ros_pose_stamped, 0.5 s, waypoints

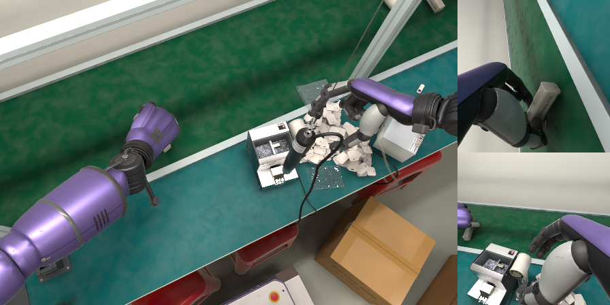R 686 -411 202, 5 57 -82, 100 -9 0, 92, tips 26 23 217, 42 140 219, 11 141 219, -18 70 116, -37 68 104. L 996 72 33, 64 24 -73, -35 94 1, 9, tips 30 -57 195, 31 -105 198, 11 -79 110, -18 -75 98, -39 -73 89. Camera 446 19 1056, 32 -15 -94, -43 -90 0
right_pose: {position: {x: 0.6865, y: -0.4109, z: 0.2020}, orientation: {x: -0.704, y: -0.643, z: -0.222, w: 0.202}}
right_gripper: {position: 0.0916}
right_thumb: {thumb_x: 0.0259, thumb_y: 0.0231, thumb_z: 0.2172}
right_index: {index_x: 0.0416, index_y: 0.1404, index_z: 0.2191}
right_middle: {middle_x: 0.0107, middle_y: 0.1413, middle_z: 0.2190}
right_ring: {ring_x: -0.0176, ring_y: 0.0703, ring_z: 0.1158}
right_little: {little_x: -0.0373, little_y: 0.0679, little_z: 0.1043}
left_pose: {position: {x: 0.9961, y: 0.0715, z: 0.0333}, orientation: {x: -0.164, y: 0.916, z: 0.067, w: 0.359}}
left_gripper: {position: 0.0092}
left_thumb: {thumb_x: 0.0302, thumb_y: -0.0568, thumb_z: 0.1951}
left_index: {index_x: 0.0314, index_y: -0.1054, index_z: 0.1978}
left_middle: {middle_x: 0.0114, middle_y: -0.0791, middle_z: 0.1098}
left_ring: {ring_x: -0.0179, ring_y: -0.0754, ring_z: 0.0982}
left_little: {little_x: -0.0387, little_y: -0.0732, little_z: 0.0892}

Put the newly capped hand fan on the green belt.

right_pose: {position: {x: 0.7196, y: -0.3974, z: 0.1800}, orientation: {x: -0.706, y: -0.641, z: -0.222, w: 0.202}}
right_gripper: {position: 0.0828}
right_thumb: {thumb_x: 0.0266, thumb_y: 0.0266, thumb_z: 0.2177}
right_index: {index_x: 0.0410, index_y: 0.1365, index_z: 0.2201}
right_middle: {middle_x: 0.0106, middle_y: 0.1372, middle_z: 0.2194}
right_ring: {ring_x: -0.0176, ring_y: 0.0704, ring_z: 0.1160}
right_little: {little_x: -0.0372, little_y: 0.0686, little_z: 0.1045}
left_pose: {position: {x: 0.9960, y: 0.0714, z: 0.0337}, orientation: {x: -0.164, y: 0.917, z: 0.067, w: 0.358}}
left_gripper: {position: 0.0184}
left_thumb: {thumb_x: 0.0297, thumb_y: -0.0486, thumb_z: 0.1955}
left_index: {index_x: 0.0300, index_y: -0.1138, index_z: 0.1977}
left_middle: {middle_x: 0.0114, middle_y: -0.0781, middle_z: 0.1128}
left_ring: {ring_x: -0.0181, ring_y: -0.0743, ring_z: 0.0999}
left_little: {little_x: -0.0383, little_y: -0.0722, little_z: 0.0911}
